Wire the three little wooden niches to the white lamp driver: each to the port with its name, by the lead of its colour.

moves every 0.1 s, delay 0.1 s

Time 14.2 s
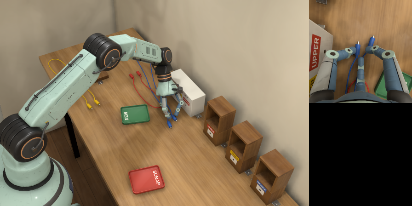C545 R511785517517586451402509481020t500481646i518510647m487509645e451683493

R500510498t500502500i496497500m500498502
R500510498t500499500i496497500m499498502
R500510498i495498500m498498503
R500510497i495498500m498498503
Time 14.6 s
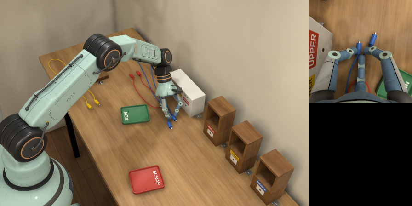C545 R510786517517586451402509481013t500481647i514508647m494507643e451684493

Ri495498500
R501507496i495497500m496499504
R501507496499499501500i495497500m496499504
Ri494497499m497498504
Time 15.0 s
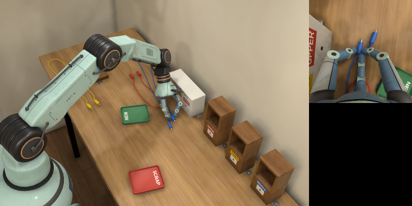C545 R510787517517586451402509481008t500480647i510506648m498505643e451684493

Ri497499498m494501503
Rt500516493i480489486m510491492
Rt500529484i466481469m524483477
Rt500537475i458477454m532478463
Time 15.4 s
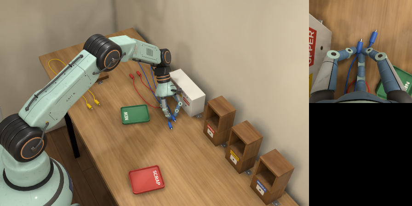C545 R510787517517586451402509481005t500482646i509504647m499504643e451684493

hold
Rm531479464
Rt500534476
hold
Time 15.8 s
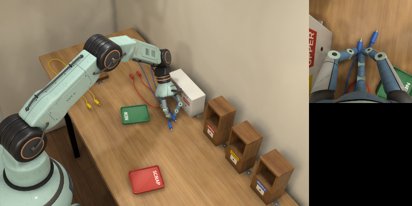C545 R510787517518586451402509481003t500484645i508504647m500504642e451685493

hold
hold
hold
hold
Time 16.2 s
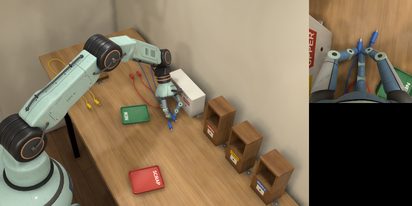C545 R510787517517586451402509481003t500484645i509504647m500504642e451685493

hold
hold
hold
hold
